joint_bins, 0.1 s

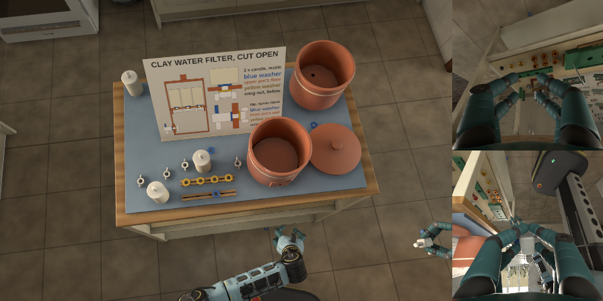R joints 46 63 -48 84 -65 94 -3, 434 -281 933, -25 65 -72, -94 -33 3, 0, tips 19 -5 130, 19 8 131, -19 18 131, -19 -18 131. L joints 9 28 -59 106 -5 -72 -26, 403 87 709, 50 0 -86, 1 100 0, 27, tips 18 22 131, 19 -22 131, -19 -22 131, -19 22 131. Torso joints 704. Base. Camera 262 277 1941, 31 6 -95, 19 -98 0

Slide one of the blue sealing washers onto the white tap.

128 128 127 128 128 127 128 0 128 128 128 128 128 128 128 128 128 128 128 128 128 128 128 128 128 128 128 62 128 128 128 128 128 128 128 128 128 128 128 128 121 128 128 128
